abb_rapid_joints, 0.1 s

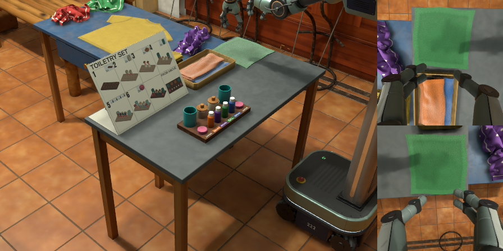R joints 51 -9 45 6 -91 6, 664 -97 178, 5 21 -98, 100 1 5, 52, tips 0 -35 145, 12 34 147, -12 34 147. L joints 51 -8 45 7 -92 6, 663 108 179, 4 -21 -98, -100 0 -4, 52, tips 0 35 145, 12 -34 146, -12 -34 146. Torso joints 794. Base. Camera -570 1774 1117, 54 -59 -60, -74 -68 1
T_ROB_R: MoveAbsJ [50.9,-9.2,44.6,6.1,-91.5,6.4], vmax, fine, tool0;
T_ROB_R: g_MoveTo 52.0;
T_ROB_R: Set_thumb [0.0,-35.2,145.4];
T_ROB_R: Set_index [11.5,33.9,146.6];
T_ROB_R: Set_middle [-11.5,33.8,146.7];
T_ROB_L: MoveAbsJ [50.6,-8.1,45.4,6.9,-92.3,6.4], vmax, fine, tool0;
T_ROB_L: g_MoveTo 51.8;
T_ROB_L: Set_thumb [0.0,34.9,145.5];
T_ROB_L: Set_index [11.5,-34.1,146.4];
T_ROB_L: Set_middle [-11.5,-33.8,146.3];
Set_torso [794.1];
Set_base [0.0,0.0,0.0];

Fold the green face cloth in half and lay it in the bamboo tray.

T_ROB_R: MoveAbsJ [51.1,-9.3,45.0,6.1,-92.1,6.5], vmax, fine, tool0;
T_ROB_R: g_MoveTo 52.4;
T_ROB_R: Set_thumb [0.0,-35.7,145.4];
T_ROB_R: Set_index [11.5,34.4,146.6];
T_ROB_R: Set_middle [-11.5,34.2,146.9];
T_ROB_L: MoveAbsJ [50.8,-8.2,45.8,6.9,-93.0,6.5], vmax, fine, tool0;
T_ROB_L: g_MoveTo 52.4;
T_ROB_L: Set_thumb [0.0,34.7,145.7];
T_ROB_L: Set_index [11.5,-34.6,146.4];
T_ROB_L: Set_middle [-11.5,-33.7,146.6];
Set_torso [769.3];
Set_base [0.0,0.1,0.0];
